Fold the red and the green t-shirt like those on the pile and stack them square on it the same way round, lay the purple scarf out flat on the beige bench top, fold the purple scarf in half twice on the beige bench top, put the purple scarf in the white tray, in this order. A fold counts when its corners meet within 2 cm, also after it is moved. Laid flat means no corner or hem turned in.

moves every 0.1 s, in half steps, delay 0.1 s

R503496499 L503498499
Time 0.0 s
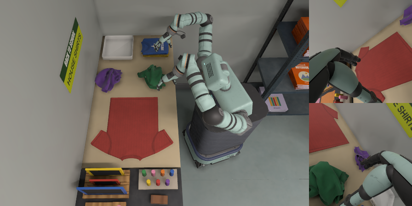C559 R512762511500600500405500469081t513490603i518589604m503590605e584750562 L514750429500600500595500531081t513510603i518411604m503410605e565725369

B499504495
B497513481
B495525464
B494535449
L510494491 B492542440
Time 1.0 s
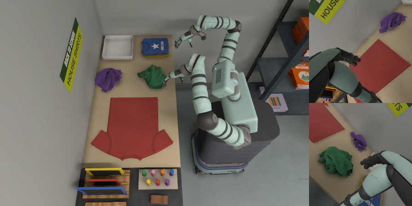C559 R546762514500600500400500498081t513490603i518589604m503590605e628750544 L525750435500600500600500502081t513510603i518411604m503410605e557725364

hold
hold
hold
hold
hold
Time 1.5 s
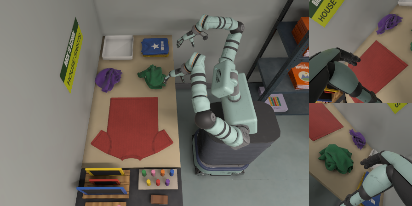C559 R548762515500600500400500500081t513490603i518589604m503590605e632750541 L525751437500600500600500500081t513510603i518411604m503410605e556725364

R484500473t500504501i500497501m500496500e460504518 L499508478t500497501i500503501m500504500
R461508453t500509501i500491501m500491500e425504527 L491522463t500491501i500509501m500509500
R442518436t500511501i500489501m500488500e399502525 L483534450t500488501i500511501m500512500
R433524424t500513500i500488500m500488500e364516526 L483542439t500488500i500512500m500512500
R433530422t500511500i500490500m500488500e319560529 L486546436t500489500i500511500m500512500
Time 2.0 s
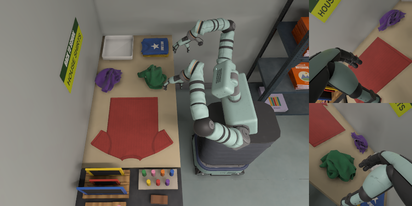C559 R538765504501600500400501500068t513499605i518579606m503580605e619751545 L523757428500600500600500500068t513501605i518421606m503420605e553728356

R438532426t500512500i500489500m500488500e306584510 L489548439t500489500i500511500m500512500
R441536431t500513500i500489500m500488500e339568483 L490552442t500487500i500511500m500512500
R442538428t500502500i500496500m500496500 L490554442t500498500i500501500m500502500
R447542431t500509499i500496499m500498499 L492554442t500490499i500505499m500502499
R452546437t500501500i500497500m500498500 L493558445t500500499i500503500m500502500
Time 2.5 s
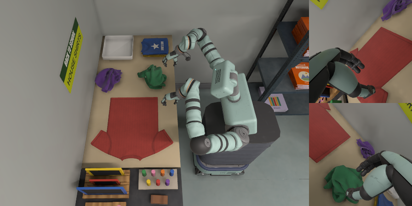C559 R519777483501600500400501500040t513513605i518566605m503566605e571767543 L519774410500600500600500500042t513487605i518433605m503433605e550740336

R454550444t500504500i500495500m500495500 L495562447t500496500i500505500m500505500
R457554447t500505500i500496500m500498500 L497564448t500498500i500503500
R459556452499500502500t501518496i500488498m500494499e445550464 L498564451t500491499i500505499
R462556455t500502500i500498500m500499500e451554464 L497564453500500500500t501480495i500513497m500505498
R467558459t500497500i500502500e459554465 L499566453t500499500i500501500m500501500
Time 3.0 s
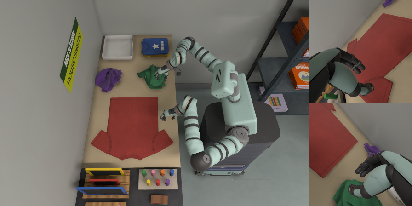C559 R507791470500600500400500500022t513525603i518557605m503561605e557775535 L517790397500600500600500500029t513480604i518440605m504438605e550749324

R471560462e467554468 L503570454t500505501i500497501
R474568466e472560469 L504574457
R475574468e478566471 L503576459
R477582473e486570474 L505580461
R482584477e493570477 L506580464
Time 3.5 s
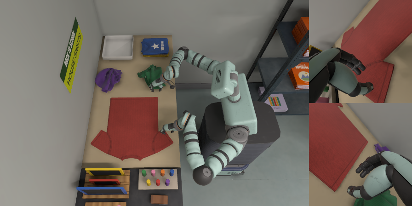C559 R499811460500600500400500500030t513518604i518561605m503561605e548790527 L517812385500600500600500500030t513481604i518439605m504439605e554763312

R489566483e500558481 L505564472t500501500
R495544490 L506544483
R499522496 L505522491
hold
hold
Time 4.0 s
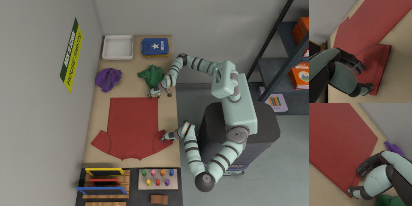C559 R496825457500600500400500500031t513518604i518561605m503561605e548803523 L518825379500600500600500500030t513482604i518439605m504439605e557772306

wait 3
R504494501 L503494503
R504492501
L502494501
hold
hold
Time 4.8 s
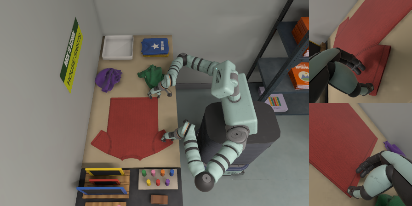C559 R496824457500600500400500500031t513518604i518561605m503561605e548802523 L518825380500600500600500500030t513482604i518439605m504439605e557772307

R500502500 L502502501
R500508500 L499508502
R500512500 L499510502
R500512500 L499508502
L499504502
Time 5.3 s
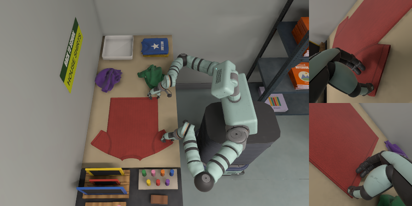C559 R496826457500600500400500500031t513518604i518561605m503561605e549804523 L518827380500600500600500500030t513482604i518439605m504439605e556773307

R502498501
hold
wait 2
R502498501 L502498501
L502500501
R503500499 L503502499
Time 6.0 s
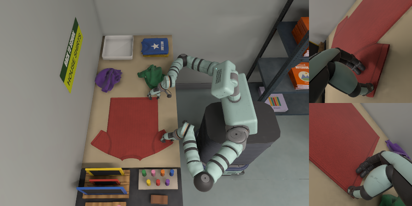C559 R496828457500600500400500500031t513518604i518561605m503561605e549804523 L517828380500600500600500500030t513482604i518439605m504439605e556773307

L503502499
L502502501
L502502501
R502498501
hold
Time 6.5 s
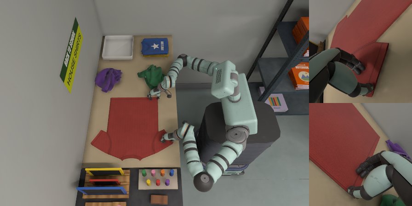C559 R496828457500600500400500500031t513518604i518561605m503561605e549805523 L517829380500600500600500500030t513482604i518439605m504439605e556774307

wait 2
L502500501
R502498501 L502502501t500501501
R502500501 Li500499500
hold
R500500500
L502504501
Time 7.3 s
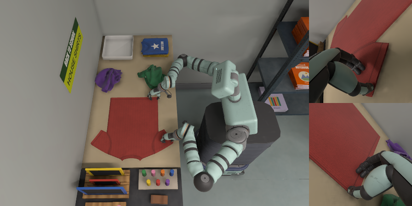C559 R496829457500600500400500500031t513518604i518561605m503561605e549805523 L517829380500600500600500500031t513482605i518439605m504439605e556774307

R503500499 Lm500499501
L503502499t500501500
R502500501
hold
R502502501
Ri500500501 L502504501
R502500501501500498500m500500501
Lt500502500
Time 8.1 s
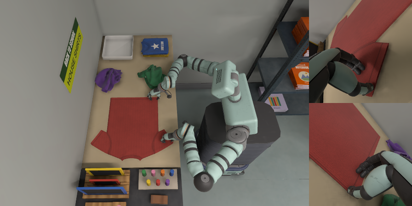C559 R496829457499600500400499500031t513518604i518561605m504561605e549806523 L517829380500600500600500500031t513482605i518439605m504439605e556774307

Lm500499500
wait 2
Rt500504501i500493500m500495500 Lt500496500i500505500m500505500
hold
Rt500504500i500493499m500495499 L502502501
Rt500505500i500492499m500495500 Lt500495500i500505500m500505500
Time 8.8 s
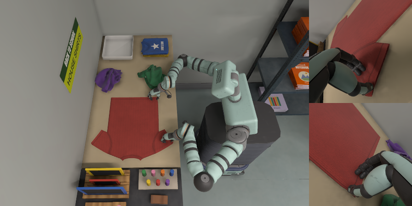C559 R496829457499600500400499500023t513521605i518556606m504557605e549805523 L518829380500600500600500500025t512480604i518442605m504443605e556774307

Rt500505500m500495500 Li500505500m500505500
R503502499 Lt500496500i500505500
Rt500505500i500495500m500495500 Lt500496500i500505500m500505500
Rt500506499i500496500m500496500 Lt501495500i500505500m500505500
Ri500496500m500496500 L501504498i500505500m500505500
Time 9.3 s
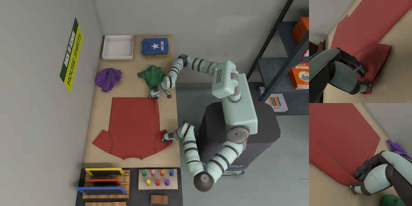C559 R496829457500600500400500500010t513527605i518549605m504550605e549805523 L518829380500600500600500500015t512476605i518449605m504449605e556774307

Rt500505500i500495500m500496500 Lt500495500i500505500m500505500
Rt500504500i500495500m500496500 Lt500495500i500505500m500505500
Rt500504500i500495500m500496500 Lt500495500i500506500m500505500
R502502501t500506499i500494498m500495500 Lt500495500i500506499m500505500
Rt500507499i500494498m500495500 Lt500494500i500506499m500505500
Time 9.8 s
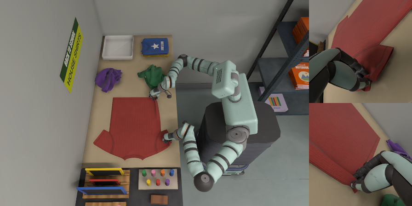C559 R496829457500600500400500500002t513530605i518544606m504545605e549805523 L517829380500600500600500500002t512471605i518456606m504456605e556774307

Rt500503499i500498499m500495500 L502502501t500495500i500505499m500505500
Rt500505499m500499500 Lt501492498m500502499
Rt501517494i498490496m500496497 Lt502479492i498514494m501507496
Rt503528488i498483492m501492495 Lt504467484i497521489m501512493
Rt504536481i497477488m501489493 Lt505464481i496522488m501513493
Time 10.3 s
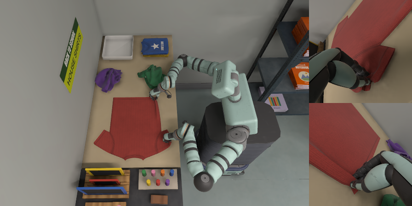C559 R496829457500600500400500500001t513530605i518544606m503543605e549805523 L518829380500600500600500500000t512469605i518459605m504458606e556774307

R502500501 L500504500
hold
R500502500 L503504499i496522488
Rm502489494
hold
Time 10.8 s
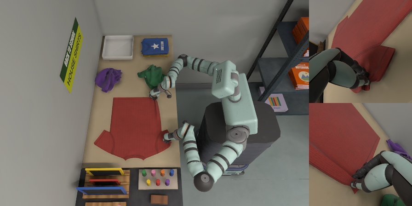C559 R496829457500600500400500500000t513530605i518543606m502543605e549805523 L518829380500600500600500500000t512469605i518460605m503459606e556774307

hold
hold
hold
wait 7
R501496498501500498500 L498490499501500498500
R501492498499500496500 L496474501499500496500
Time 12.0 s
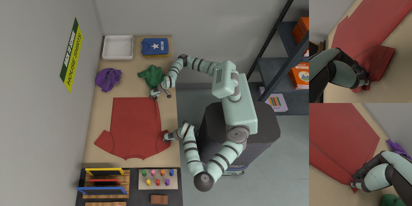C559 R496829457500600500400500500000t513530605i518543606m505543605e549805523 L518829380500600500600500500000t512469605i518460605m503459606e556774307

R498486499500500494500 L491456501500500494500
R497478501501500492500 L487444502501500492500
R497478501499500491500 L481444500499500491500
R496480501499500491500 L473446499499500491500
R492484499499500489500 L466450501501500492500
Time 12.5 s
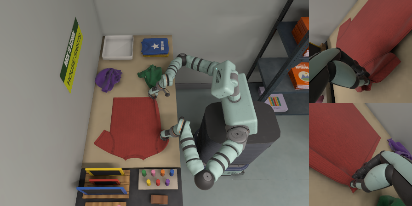C559 R495824457508600500400508500000t513530605i518542606m505543605e546801522 L512815380508600500600492500000t511469605i518460605m503460606e556767309

R490484499501500490500 L461456502501500492500
R489484501501500492500 L458462500499500489500
R489484501499500491500 L456468500499500489500
R489486501499500491500 L454474499501500492500
R487488500501500490500 L449476500500500494500
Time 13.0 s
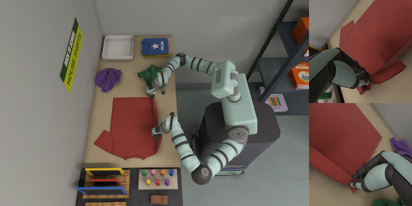C559 R492821457517599500401517500000t513530605i518542605m505543605e544797519 L501806380518598500598482500000t511469605i518460605m503460606e552764313

R485490499501500490500 L447480501499500491500
R484490499499500491500 L445484500499500491500
R487492500500500494500 L456490500500500494500
R491494501499500496500 L470494500
L487496500500500500500
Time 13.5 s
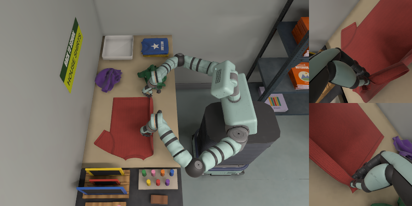C559 R487819457525597500403525500000t513530605i518542605m505543605e541794515 L488802380526597500597474500000t511469605i518460605m503460606e546764321

L498496499
hold
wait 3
R502498501
hold
R503498499
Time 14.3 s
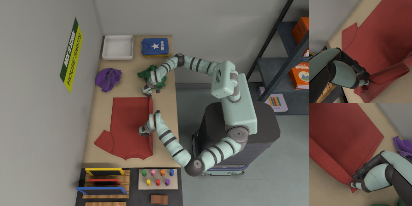C559 R487819457526597500403526500000t513530605i518542605m505543605e541794515 L486802380525597500597475500000t511469605i518460605m503460606e545765322

hold
R502498501
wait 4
R498496499501500498500 L485500499501500498500
R491496501501498496500 L468502500
R487500502501498496500 L453508501499498496500
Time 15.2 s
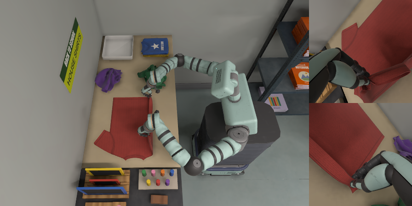C559 R486819457527596500404527500000t513530605i518542605m505543605e541794514 L484803380526596500596474500000t511469605i518460605m503460606e544765323

R485500501501500496500 L447514501
R485500501499500496500 L447518501499500496500
R487500500499500496500 L451522500
R489502501 L456526500499500497500
R490504499501500496500 L458530498499500497500
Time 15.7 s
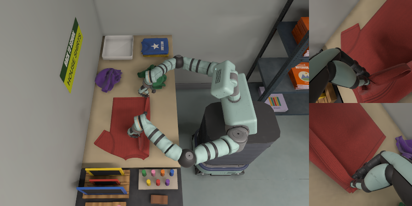C559 R482820458531595501405531499000t513530605i518542605m505543605e539794511 L469808380531595500595469501000t511469605i518460605m503460606e538769334

R492508499 L462538500501500498500
R492510499499500496500 L466546499501500498500
R494512500 L473550499501500498500
R496514501 L479548499
R498512499 L487538500
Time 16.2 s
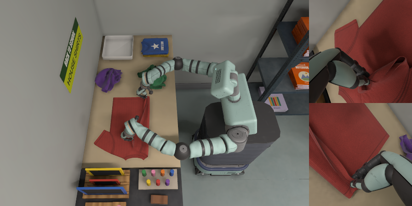C559 R479824458534594501406534499000t513530605i518542605m505543605e538795508 L459820380535594501594465501000t511469605i518460605m503460606e533776345

R500508500 L496526501
L500512500
hold
hold
hold
hold
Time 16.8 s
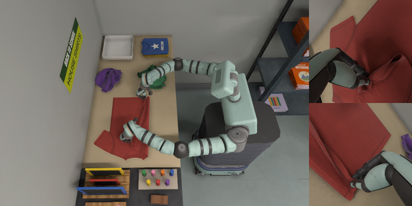C559 R478826458534594501406534499000t513530605i518542605m505543605e538796508 L457826380534594500594466501000t511469605i518460605m503460606e533780348

hold
L507496498
hold
L507498498
hold
L504496499
hold
